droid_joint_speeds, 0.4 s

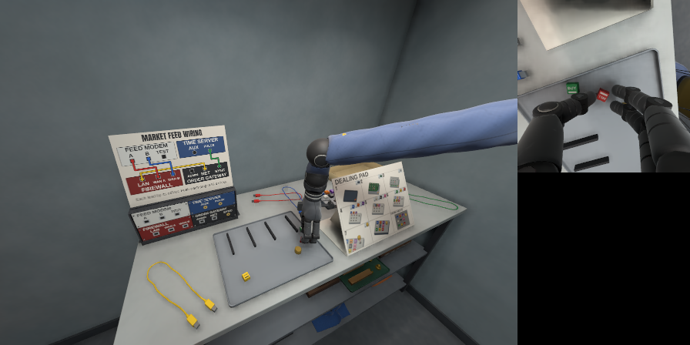R joints 115 32 -117 116 -68 15 -15, 672 -122 48, -3 2 -100, -99 -12 3, 24, tips 0 -24 177, 15 22 178, -15 22 178. Torso joints 550. Base. Camera 147 6 595, 88 11 -46, 12 -99 0

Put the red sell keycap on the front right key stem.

[-0.06, -0.01, -0.02, -0.02, 0.03, -0.06, -0.01, 0.84, 0.000, 0.000, 0.000, 0.000, 0.000, 0.000, 0.000, 0.000, 0.000, 0.000, 0.000, 0.000, 0.000]
